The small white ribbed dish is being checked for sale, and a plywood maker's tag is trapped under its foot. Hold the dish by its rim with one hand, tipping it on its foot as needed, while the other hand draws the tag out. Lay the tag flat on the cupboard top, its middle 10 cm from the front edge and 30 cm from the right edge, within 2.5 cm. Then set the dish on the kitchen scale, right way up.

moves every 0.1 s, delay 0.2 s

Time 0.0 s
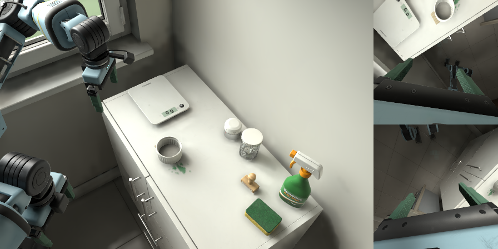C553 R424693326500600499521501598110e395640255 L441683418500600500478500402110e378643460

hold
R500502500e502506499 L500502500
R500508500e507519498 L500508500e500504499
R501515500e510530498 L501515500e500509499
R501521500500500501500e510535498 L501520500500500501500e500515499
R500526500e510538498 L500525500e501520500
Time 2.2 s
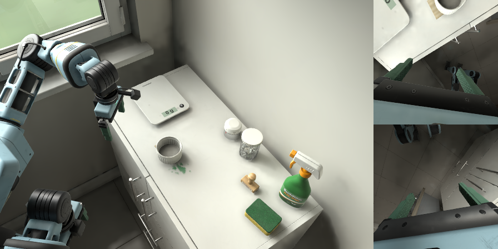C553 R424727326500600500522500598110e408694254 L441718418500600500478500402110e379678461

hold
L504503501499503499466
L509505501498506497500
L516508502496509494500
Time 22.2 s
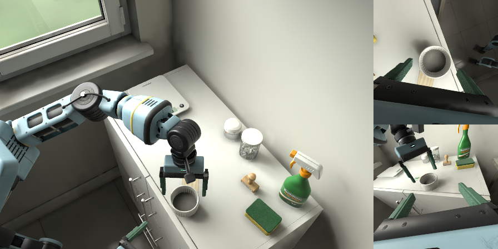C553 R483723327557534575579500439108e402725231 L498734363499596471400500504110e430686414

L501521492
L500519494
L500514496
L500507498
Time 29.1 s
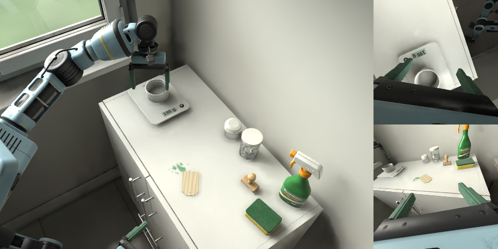C553 R483723327557534575579500439108e402725231 L466717457499595468400500504109e397691458

hold
hold
hold
hold
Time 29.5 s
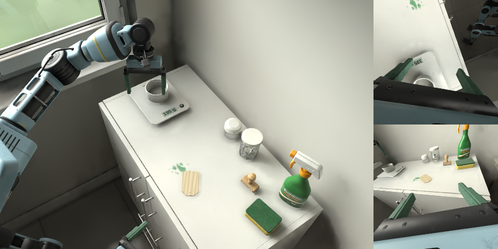C553 R483723327557534575579500439108e402725231 L465714450499595468400500504109e395691459

hold
hold
hold
hold
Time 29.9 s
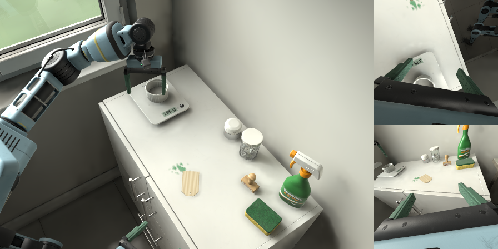C553 R483723327557534575579500439108e402725231 L465714450499595468400500504109e395691459

hold
hold
hold
hold
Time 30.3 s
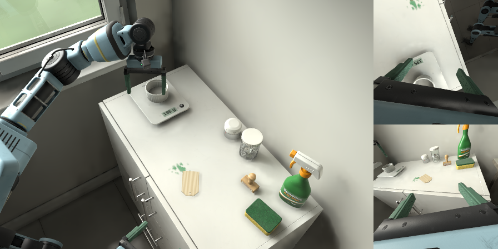C553 R483723327557534575579500439108e402725231 L465714450499595468400500504109e395691459

done
